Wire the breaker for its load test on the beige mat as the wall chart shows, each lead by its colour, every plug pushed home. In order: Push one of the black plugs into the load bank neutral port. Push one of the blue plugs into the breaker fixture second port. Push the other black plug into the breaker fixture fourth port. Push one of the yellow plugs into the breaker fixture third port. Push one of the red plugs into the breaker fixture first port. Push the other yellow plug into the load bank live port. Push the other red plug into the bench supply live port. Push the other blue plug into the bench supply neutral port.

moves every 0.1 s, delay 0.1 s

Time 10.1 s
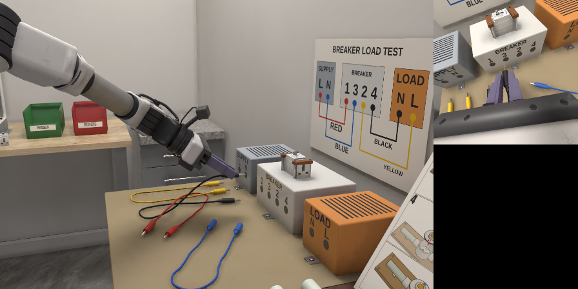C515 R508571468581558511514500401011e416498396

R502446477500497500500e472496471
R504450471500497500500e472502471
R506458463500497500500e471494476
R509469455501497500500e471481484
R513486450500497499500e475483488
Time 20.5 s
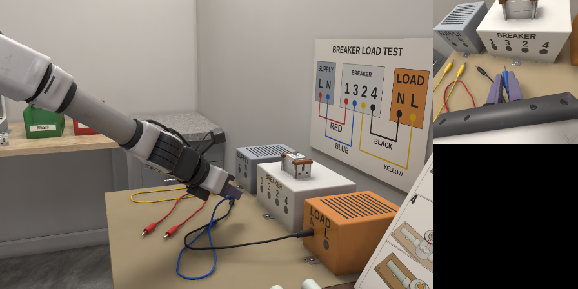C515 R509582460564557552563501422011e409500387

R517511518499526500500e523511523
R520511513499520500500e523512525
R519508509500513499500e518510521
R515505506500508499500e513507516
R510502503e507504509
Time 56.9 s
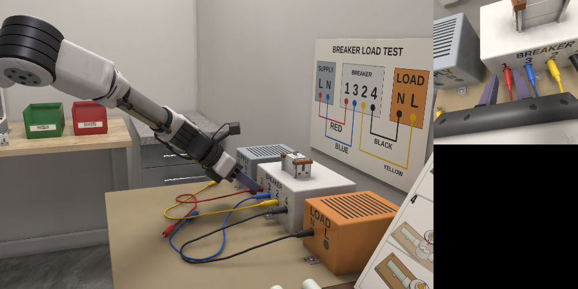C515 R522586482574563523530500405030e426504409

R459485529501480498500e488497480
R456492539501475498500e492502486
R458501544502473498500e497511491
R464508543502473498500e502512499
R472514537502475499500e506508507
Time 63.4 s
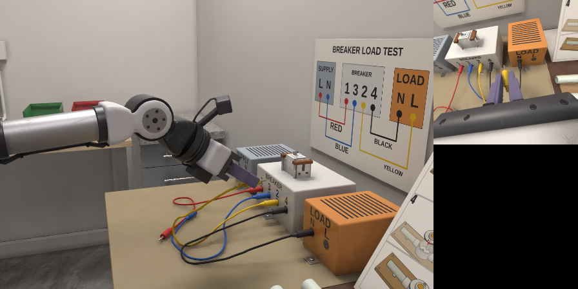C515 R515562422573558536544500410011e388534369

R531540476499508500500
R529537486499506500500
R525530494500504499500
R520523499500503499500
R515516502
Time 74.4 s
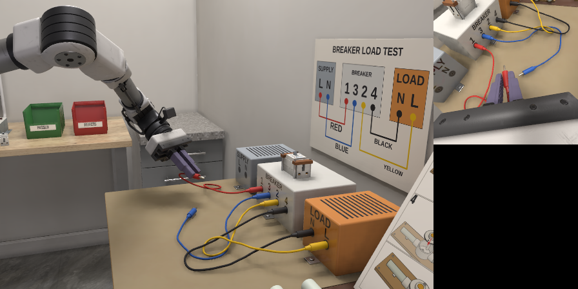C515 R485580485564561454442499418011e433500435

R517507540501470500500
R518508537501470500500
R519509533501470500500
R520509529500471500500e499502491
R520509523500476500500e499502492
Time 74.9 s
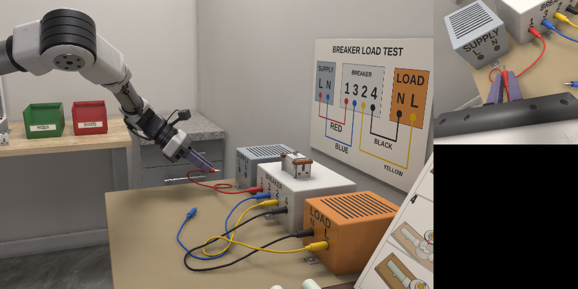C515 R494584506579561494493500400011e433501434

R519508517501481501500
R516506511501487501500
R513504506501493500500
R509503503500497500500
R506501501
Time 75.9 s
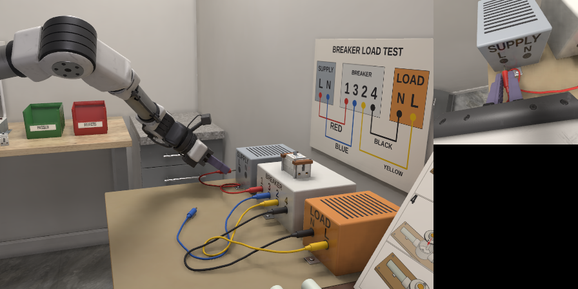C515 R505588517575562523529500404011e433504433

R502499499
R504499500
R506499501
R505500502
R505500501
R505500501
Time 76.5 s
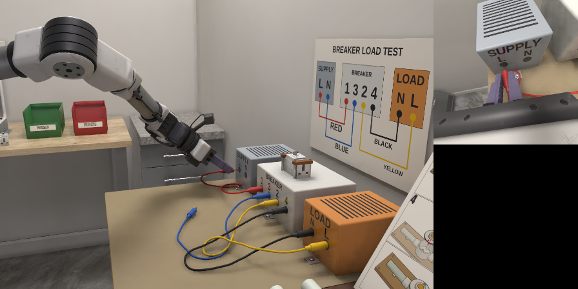C515 R508587518575562523529500404011e434504433

R505500501
R504500501
hold
hold
hold
R505500501e500498503
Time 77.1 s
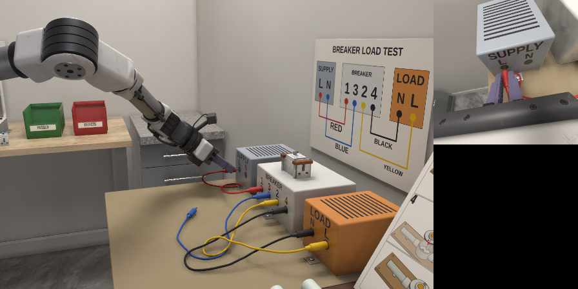C515 R509587518575562523529500404011e434504434

R507500502e501500505
R509500502e501501505
R509500502e501502504
R511500503e501503504
R512500503e501503504
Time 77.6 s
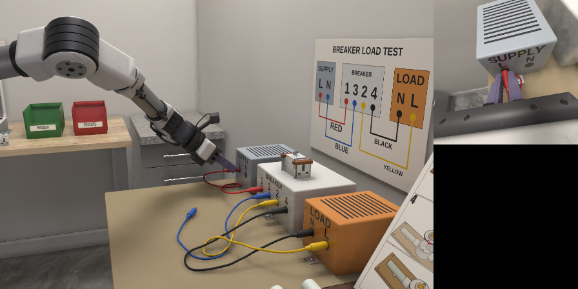C515 R511587519575563523529500404011e434504436

Re501503503
hold
R505500501
R502500500
R501500500
hold
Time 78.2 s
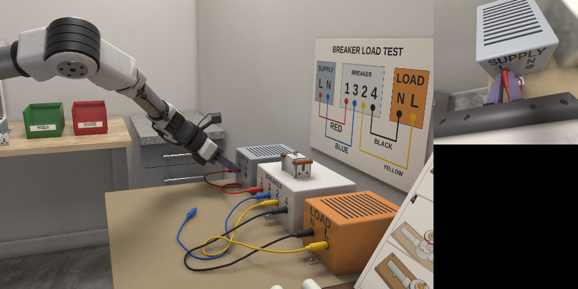C515 R512587519575562523529500404011e434504436

hold
R501500500500500499519
hold
hold
hold
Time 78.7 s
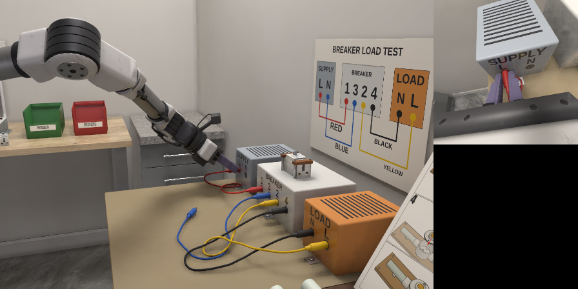C515 R512587519575562523529500404012e434505436

R500500500
hold
Re500505495
Re501518487
R499501501e501531480
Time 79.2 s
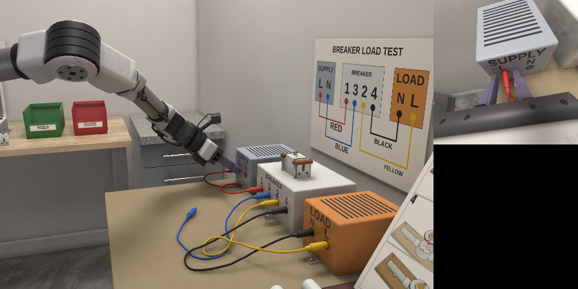C515 R512587519576561523529500404030e434505435

Re501537482
Re499537483
hold
R500500501
hold
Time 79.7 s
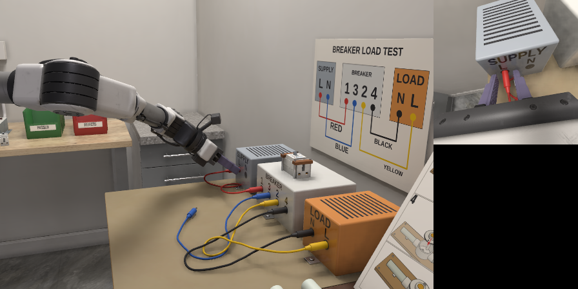C515 R512588519575562523529499404030e434521427

hold
hold
R500500501
Re489572483
R499500501
R497497498
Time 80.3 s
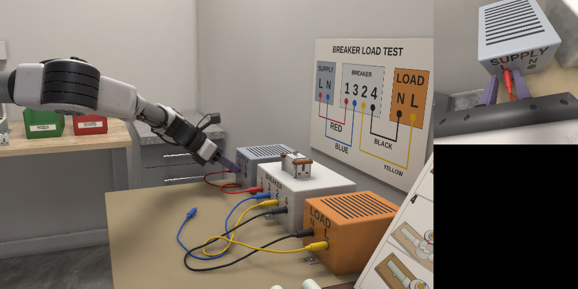C515 R512587520576561523529500404030e435521428

R493493494501499500500
R486486485501496500500
R479481476500492500500
R475480464500487500500
R472483455500483500500
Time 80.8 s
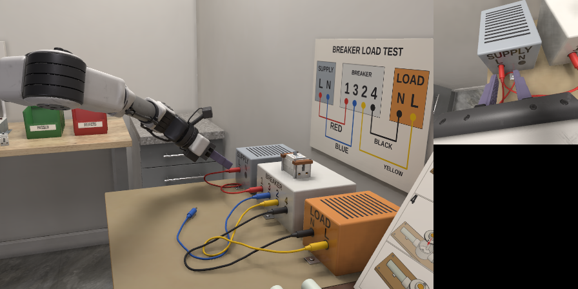C515 R505581512574561529537500407030e432517418

R472488448501480500500e455530420
R474492445501479500500e440578417
R477497442501479500500e431599435
R478502442501478500500e435562453
R479507446501477500500e449514464
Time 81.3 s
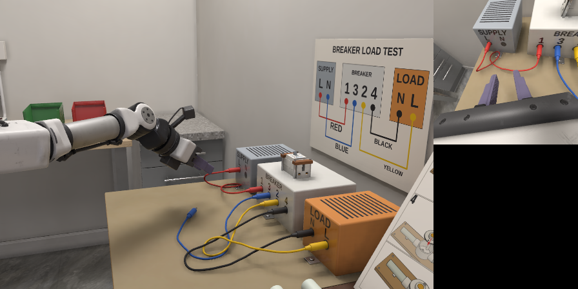C515 R491577484559561553567500426030e406537382

R483509450501478500500e461497473
R485512456501478500500e469512485
R487516465501477500500
R489516475501478500500
R493513486501483500500
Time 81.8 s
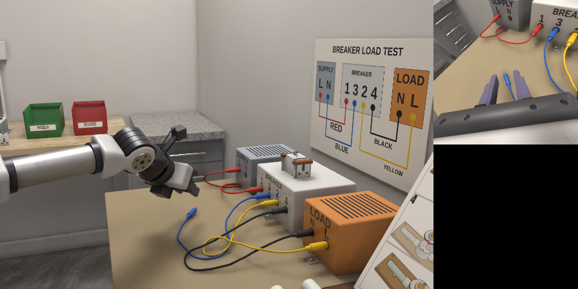C515 R482583461534561572590500457030e386546371

R496508494501490500500
hold
R500501500500499500500
R500500500
hold
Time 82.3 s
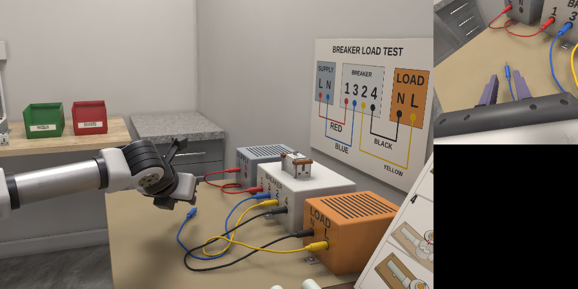C515 R481586459525560576595500469030e386552373

R501502502
R503506508
R505512515
R507518520500501500500
R506521520
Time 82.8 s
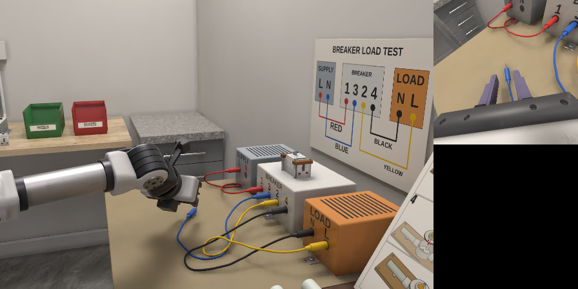C515 R482588462525560576595500469030e388553374

R504520514
R502515507
R502509502
R501505501
R500502500
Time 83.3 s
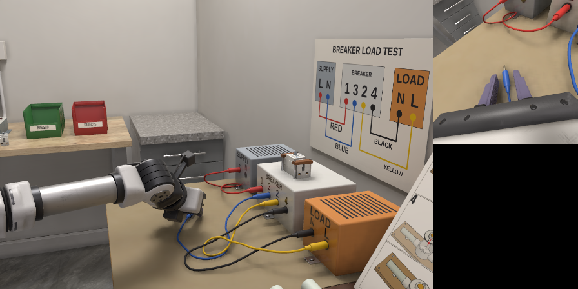C515 R484597468525560576595500468030e392557378

hold
R499500500500500500469
hold
hold
hold
hold
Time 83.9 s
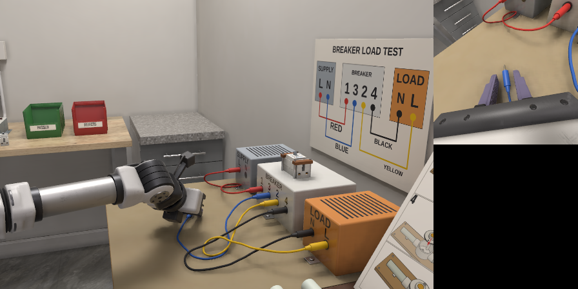C515 R484597468525560576595500468025e391557378

hold
hold
hold
R500494500
R500487500498501501500
R500476501494503502500
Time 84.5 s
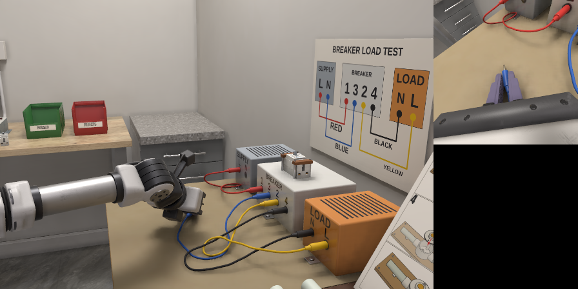C515 R484596468525560576595500468011e391557378

R500467502490505503500
R499460504486509506500
R498457507484512507500
R498457515486517507500
R499461523490521506500
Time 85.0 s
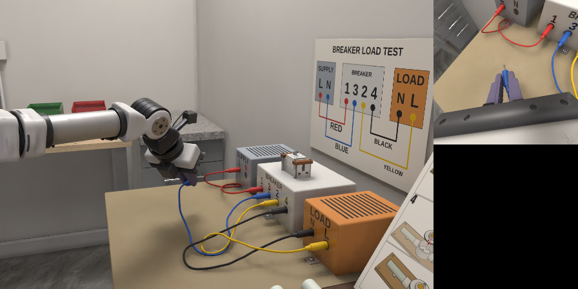C515 R484577471529577557589500454011e399531375

R502472534495525504500e525448526
R506486541498528501500e529464533
R513504543500528499500
R520518542501527498500
R526528536504524495500
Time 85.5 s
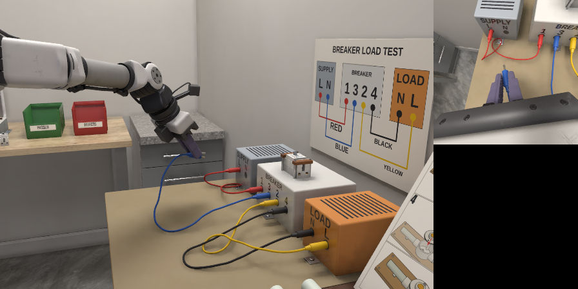C515 R486568488545582536563499422011e414507390

R529531530506520490500
R529530521507515486500
R528527516507512484500
R524522511505508486500
R520518507503505490500
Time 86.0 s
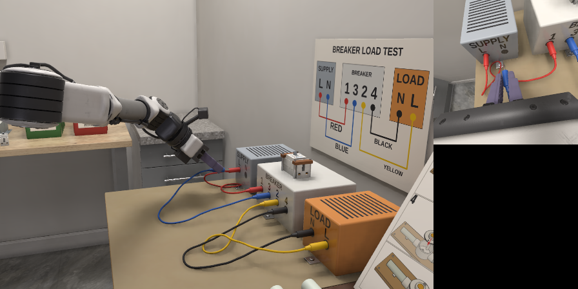C515 R502583503571566525533500406011e426522406

R516513504502503494500
R512509503
R508504502e502503505
R505501500e502499504
R502500500e501499502
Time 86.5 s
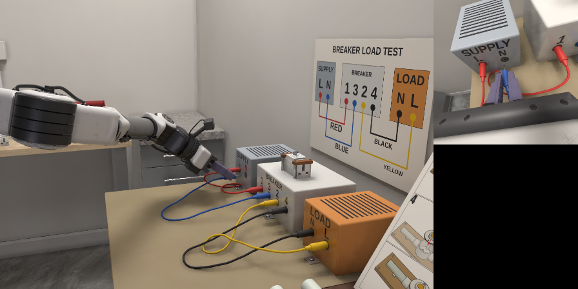C515 R509588505576560524530500405011e428532411

Re501499502
hold
hold
R503500499
R505500498
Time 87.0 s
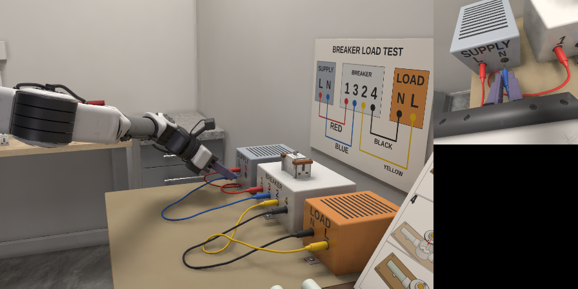C515 R509588505576560524530500405011e428531411

R506500499
R505499501
R505500502
R505500502
R505500501
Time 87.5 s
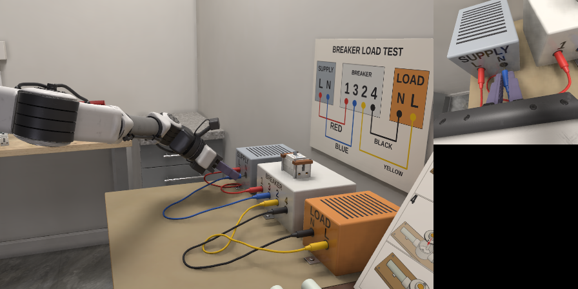C515 R512588505576560524530500405011e429531412

R506501502
R503501501500501500500
R502501500
hold
hold
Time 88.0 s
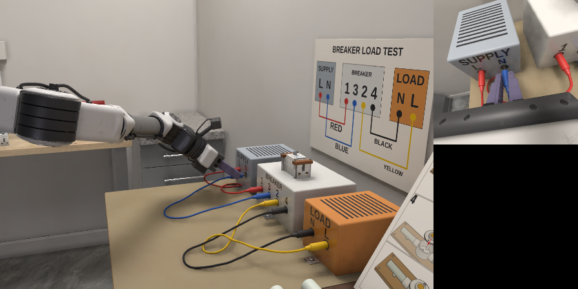C515 R513588506577560523529500404011e429531413

R505501501
R507501502
R509501502
R509501502
R510502502
R511502503
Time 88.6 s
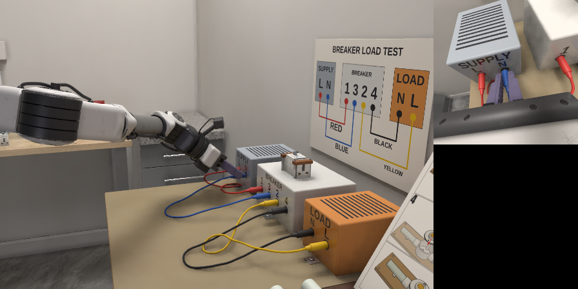C515 R514587506576560523529500404011e430531415

R509501502
R508501502
R505501501
R502501500e500500500
Re500500500
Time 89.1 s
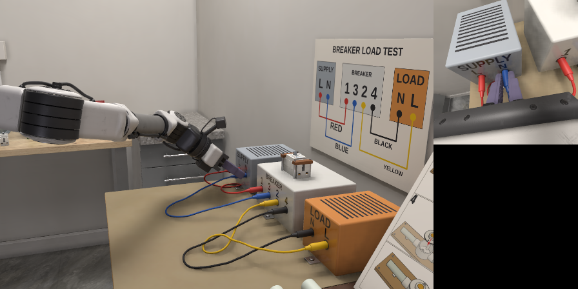C515 R515588507576561523529500404011e430531415

R502501500
hold
hold
R502501500500500499519
hold
hold
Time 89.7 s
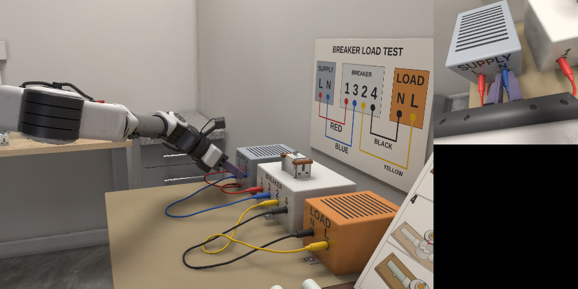C515 R515588507577560523529500404011e430531415

hold
hold
hold
R498498499
R495494498
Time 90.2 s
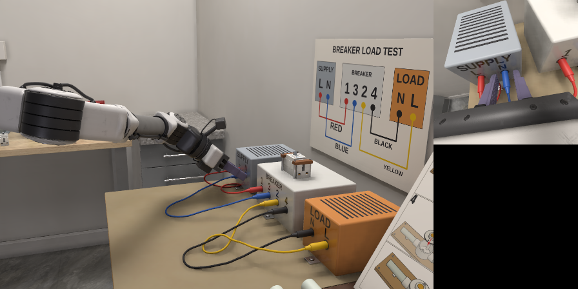C515 R516588507577560523529500404030e430531415

R489487496
R482479494
R474471492e493480482
R468465490e491475478
R463463489
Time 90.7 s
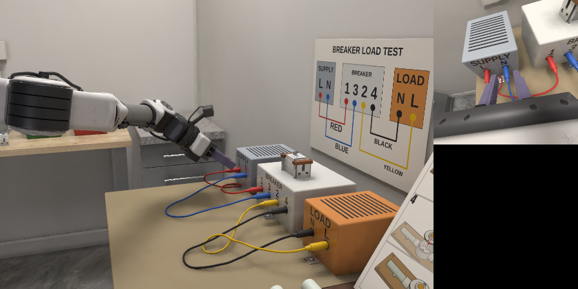C515 R507577504577559523529500404030e428526409

R461464488
R464466488500500501500e486474479
R468472490e487476482
R476479493
R484487495
